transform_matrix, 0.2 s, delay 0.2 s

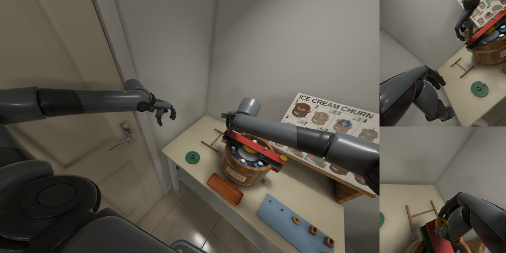R 683 33 268, 0 0 -100, 95 31 0, 22, tips 16 27 123, 25 65 125, 6 66 124, -13 42 57. L 544 341 323, 1 -1 -100, -92 38 -1, 56, tips 17 -10 124, 27 -83 125, 6 -83 125, -13 -40 67. Base. Camera 127 33 739, 68 29 -67, 39 -92 0
right matrix: -0.315 0.949 0.003 0.683 0.949 0.315 0.003 0.033 0.002 0.004 -1.000 0.268; gripper: 0.022; thumb: 0.016 0.027 0.123; index: 0.025 0.065 0.125; middle: 0.006 0.066 0.124; ring: -0.013 0.042 0.057
left matrix: -0.380 -0.925 0.006 0.544 -0.925 0.380 -0.006 0.341 0.004 -0.008 -1.000 0.323; gripper: 0.056; thumb: 0.017 -0.010 0.124; index: 0.027 -0.083 0.125; middle: 0.006 -0.083 0.125; ring: -0.013 -0.040 0.067
base: 0.000 0.000 0.000

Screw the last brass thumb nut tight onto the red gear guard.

right matrix: -0.314 0.949 0.004 0.683 0.949 0.314 0.003 0.032 0.001 0.004 -1.000 0.257; gripper: 0.008; thumb: 0.018 0.042 0.119; index: 0.024 0.056 0.123; middle: 0.006 0.060 0.122
left matrix: -0.380 -0.925 0.006 0.544 -0.925 0.380 -0.006 0.341 0.003 -0.008 -1.000 0.323; gripper: 0.057; index: 0.026 -0.083 0.125; middle: 0.006 -0.084 0.125
base: 0.000 0.000 0.001
